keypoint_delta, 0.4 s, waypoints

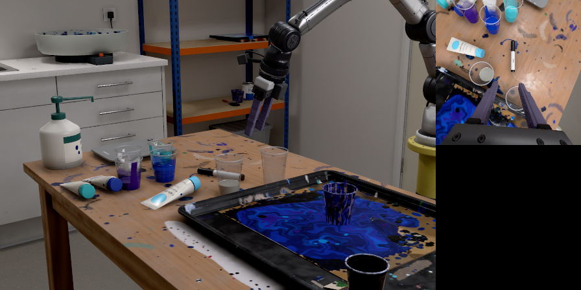R 86 330 1367, -27 94 22, 55 -4 84, 45. Camera 1284, 0 26 96, 100 2 0

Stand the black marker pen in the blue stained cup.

R459570560513504475504510480
